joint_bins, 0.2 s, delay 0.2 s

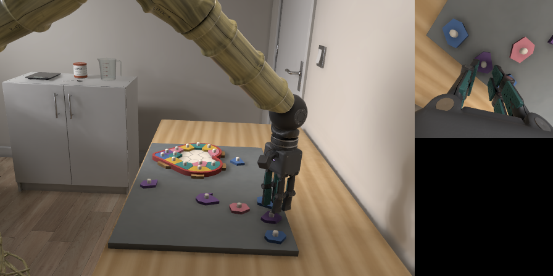R joints 130 44 6 82 -43 -51 4, 769 -612 863, 0 1 -100, 9 100 1, 30. Torso joints 616. Base. Camera 163 -1203 1310, 52 79 -33, 84 -54 4

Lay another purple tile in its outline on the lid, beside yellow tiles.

128 128 128 128 128 128 128 68 128 128 128 128
